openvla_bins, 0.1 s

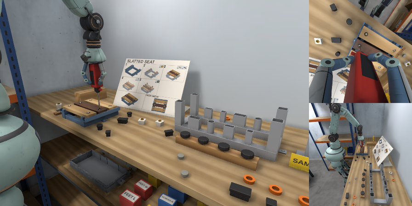R -265 -99 863, -2 94 34, -77 -23 60, 39, tips 0 -24 144, 26 13 145, -24 16 145. Base. Camera 354, -2 -95 -30

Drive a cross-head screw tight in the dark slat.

128 128 128 128 128 128 44 128 128 128 128 128 128 128 128 128 128 128 128
